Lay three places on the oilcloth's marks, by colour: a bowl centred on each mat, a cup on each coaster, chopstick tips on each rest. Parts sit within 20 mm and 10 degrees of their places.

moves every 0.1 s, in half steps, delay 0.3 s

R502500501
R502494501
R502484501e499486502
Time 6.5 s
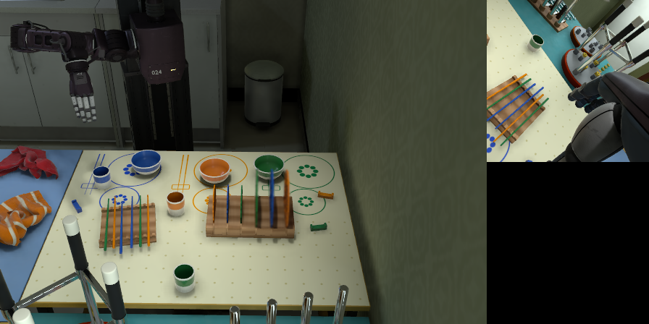C537 R390709590500600500532500405080t513490603i518589604m503590605r489590602l476588586e329680652

R504470502e497472501
R503456503e498460499
R501446503e500454500
R502448501e499454502
R502452501e500456500
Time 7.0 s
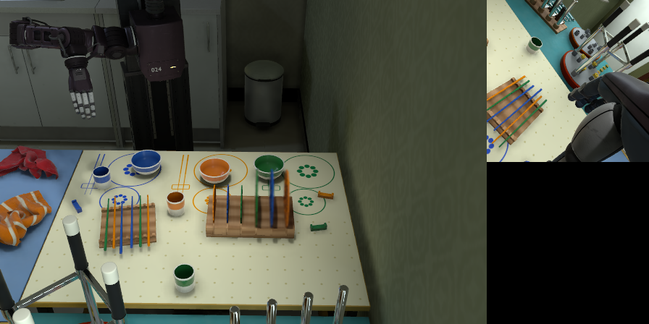C537 R390705590500600500532500405080t513490603i518589604m503590605r489590602l476588586e329677652

R502454501e500456500
R502454501e499456502
R504458502e499460502
R503462503e498464499
R502458501e497462501
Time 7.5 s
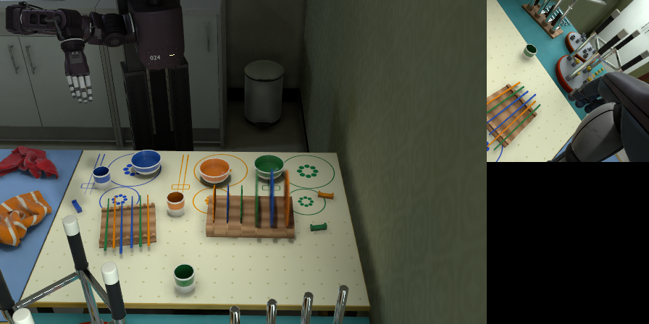C537 R390692590500600500532500405080t513490603i518589604m503590605r489590602l476588586e330665652

R502458501e497460501
R502464501e497462501
R501476503e496470500
hold
hold
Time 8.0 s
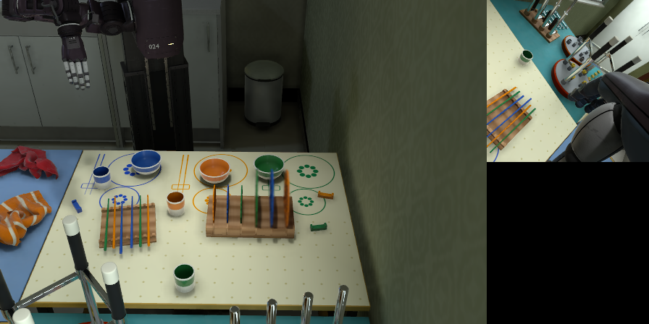C537 R390681590500600500532500405080t513490603i518589604m503590605r489590602l476588586e330654652

R502498501
hold
hold
B500501500
B503506501
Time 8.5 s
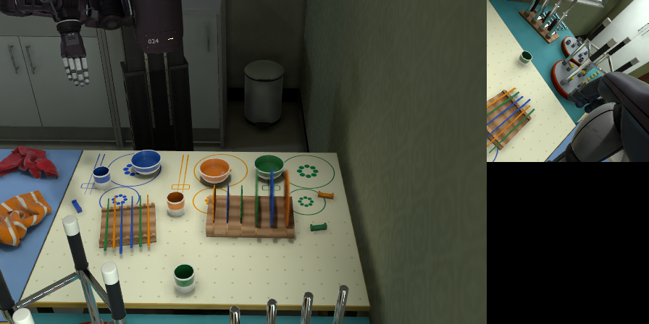C537 R390679590500600500532500405080t513490603i518589604m503590605r489590602l476588586e329650652

B509515503
B515526506
B520535508
B523543509
B527550510
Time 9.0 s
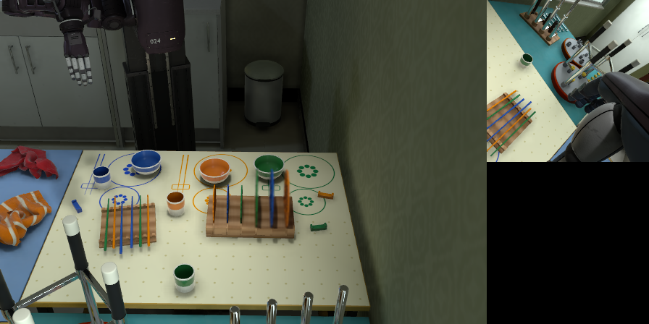C537 R394679590501600500533500405080t513490603i518589604m503590605r489590602l476588586e333650651

B530555511
R504500500 B531557512
B532559513
B532558512
B530555511
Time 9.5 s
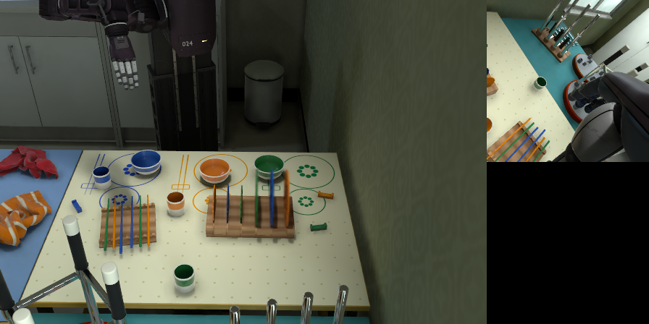C537 R429679584500600500536500407080t513490603i518589604m503590605r489590602l476588586e362649643

B527550510
B524544509
B520536508
B515527506
B509517504
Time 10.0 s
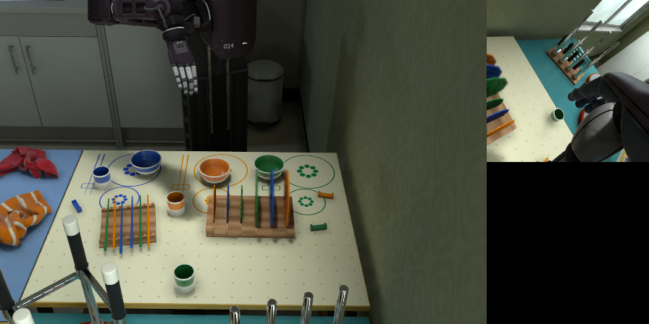C537 R468679579500600500540500408080t513490603i518589604m503590605r489590602l476588586e399650636

B504507501
hold
hold
hold
hold
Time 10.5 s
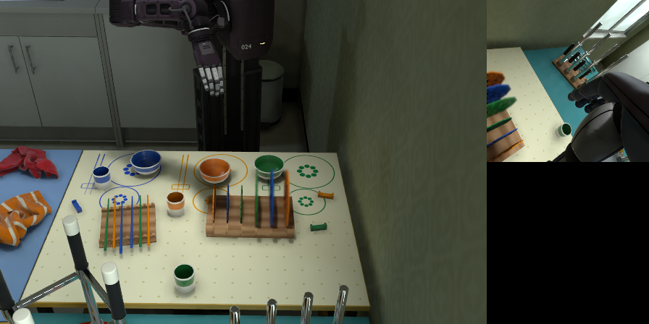C537 R482679577500600500541500409080t513490603i518589604m503590605r489590602l476588586e415650633

hold
hold
hold
hold
hold
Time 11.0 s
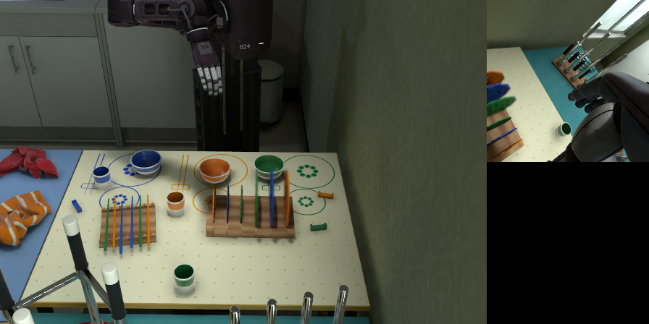C537 R481679577500600500542500409080t513490603i518589604m503590605r489590602l476588586e415650633

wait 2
Ri501500500r500493501l500499501
Rm501500500r500468497l501483506
Ri502500500m502500500r501447475l505457499
Rr502456458l506448476
Rr501479463l504466460
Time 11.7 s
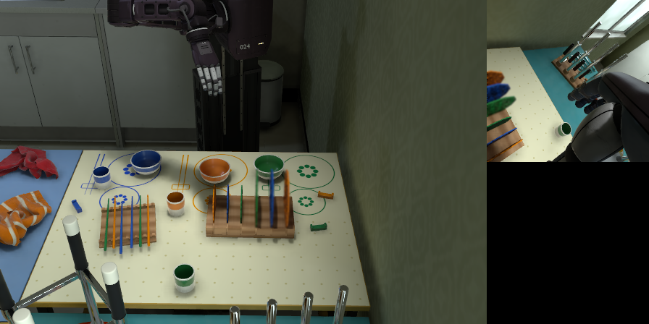C537 R481679577500600500541500409080t513490603i518589604m503590605r489585603l476586587e415650633

Rr500498480
Rr500500492l500501485
Rr501500496l500501497
R491512491500508500500r501499497l500500498
R472536474500524500500
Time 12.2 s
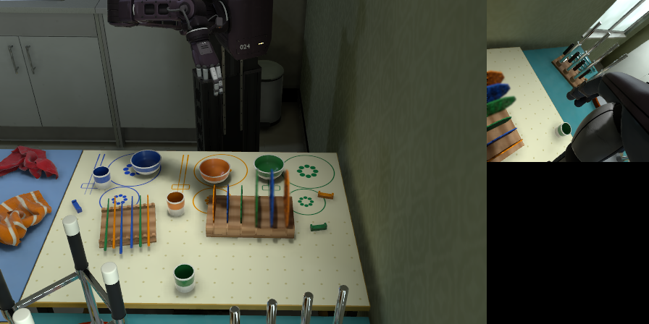C537 R481679577500600500541500409080t513489603i520589604m505590605r491534559l482532553e415650633

R452560459500538500500r500500499
R439578449500548500500
R431588448500554500500
R427596452499556502500
R428598460499556502500e495546491
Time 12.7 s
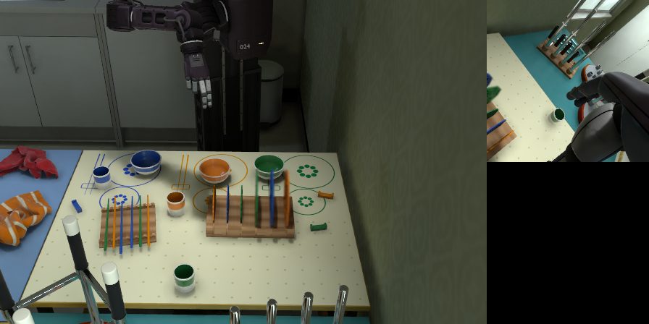C537 R474688571501600500523500403080t513489603i520589604m505590605r492534556l482533550e413653632

R429600467499556502500
R426604474499558502500
R425604482497558501500
R425602496497556501500
R426604509499556502500e501538492
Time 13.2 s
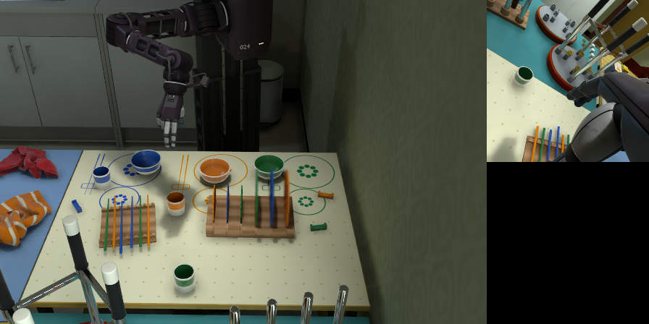C537 R454714560500600501472501404080t513489603i520589604m505590605r492534556l482533550e412663630

R426602520500558500500
R425602526500556500500
R428600529499554502500
R435592533499552502500
R441586535500550500500
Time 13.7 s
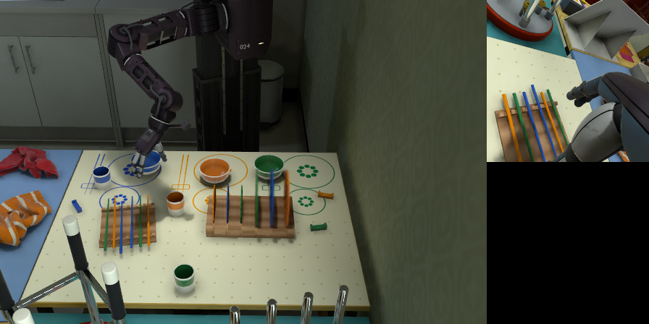C537 R434742560500600500428501431080t513489603i520589604m505590605r492534556l482533550e413672628

R444584539500548500500e509538495
R450576539500544500500
R455568537499540502500
R465554530499532502500
R477538523500522500500
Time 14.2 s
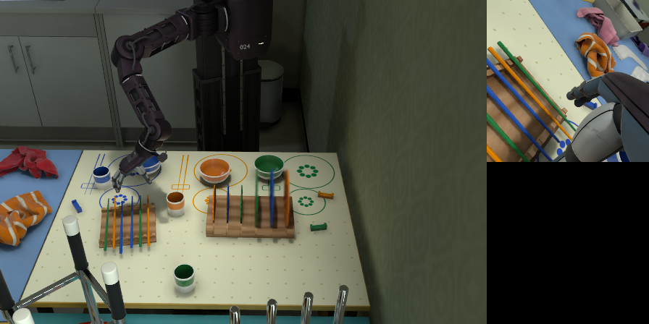C537 R417766569500600501405500470080t513489603i520589604m505590605r492534556l482533550e415680625

R487520514500512500500
hold
R501500503
hold
hold
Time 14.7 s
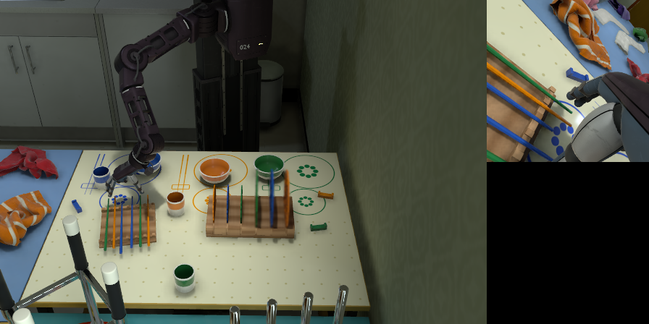C537 R410777575500600500400500491080t513489603i520589604m505590605r492534556l482533550e418686624

hold
hold
R504496502
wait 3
R501514503
R503530503498502499500
R504538502e517526492
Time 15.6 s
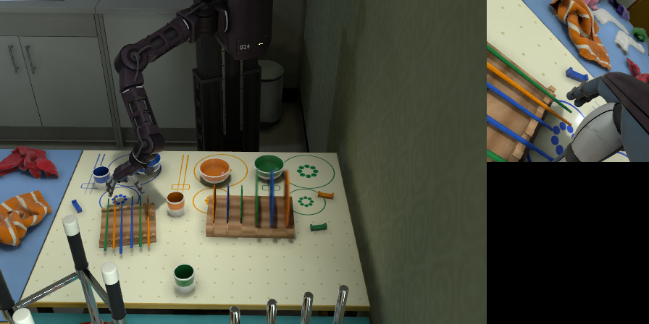C537 R410777575500600500400500491080t513489603i520589604m505590605r492534556l482533550e418686624

R503536499e516530494
R502528495
R504518486
R506508476
R506502467
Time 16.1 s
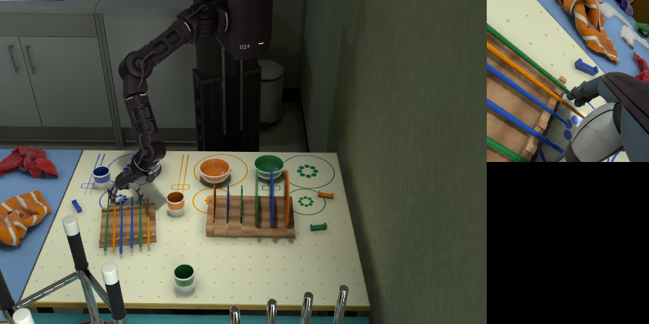C537 R410785575500600500400500492080t513489603i520589604m505590605r492534556l482533550e421691622

R507500459
R509500454t503500500
R509500454
R509500460i501500500
R507500470t503500500i502500500
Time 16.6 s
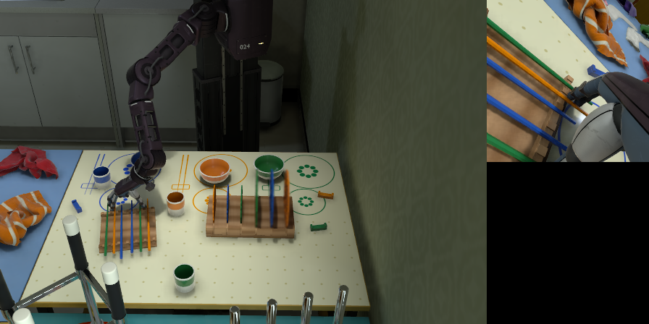C537 R411786567500600500400500492080t510489603i519589604m505590605r492534556l482533550e427695619

R504500480t504501501
hold
hold
hold
hold
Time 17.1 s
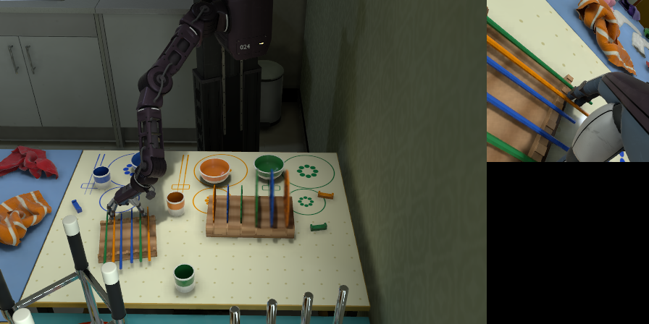C537 R413787559500600500400500492080t512489603i520589604m505590605r492534556l482533550e436701615

R503478503
R505458509500498500500t504501500
R521444518501492498500t501500500
R536442527502486496500t498499500i499500500e449440517
R530460522500488496500e467458511
hold
